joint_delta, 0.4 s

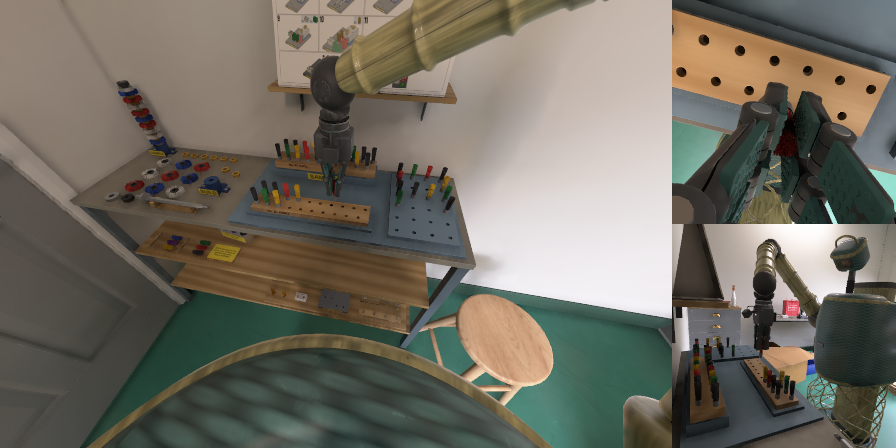R joints 139 8 58 107 -44 -62 70, 583 142 128, 0 -1 -100, 5 -100 1, 9. Torso joints 418. Base. Camera 127 20 486, 66 17 -73, 25 -97 0

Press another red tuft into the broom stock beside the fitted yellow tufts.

R484408536425527495530491
